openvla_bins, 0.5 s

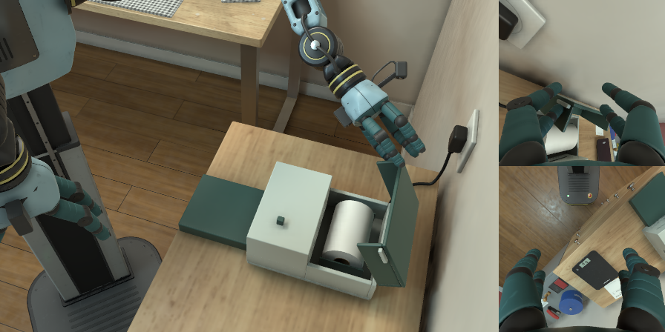R -244 88 610, 0 63 78, 90 -34 28, 112, tips 19 -66 131, 19 66 131, -19 66 131, -19 -66 131. L 248 -19 817, 58 80 -17, -19 -7 -98, 55, tips 19 36 131, 19 -36 131, -19 -36 131, -19 36 131. Camera 818, 0 -63 -78

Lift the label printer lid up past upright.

128 128 128 128 128 128 255 128 128 128 128 128 128 128 128 128 128 128 128 163 141 125 128 128 128 128 128 128 128 128 128 128 128 128 128 128 128 128
